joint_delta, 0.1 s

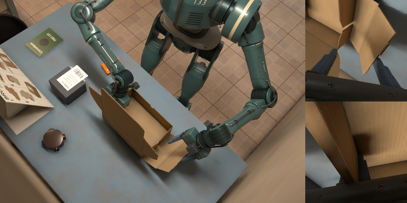R joints 69 21 -101 90 51 -73 91, 479 -69 22, 29 -7 -95, 20 98 -1, 9. L joints 26 45 -18 96 71 -78 12, 513 275 139, 34 -46 -82, 19 89 -42, 81. Torso joints 432. Base. Camera 965 318 1359, -42 -18 -89, -55 83 9

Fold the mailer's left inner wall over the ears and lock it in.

R489487491476491506503498 L539471467578465459609499 T499 B500500500
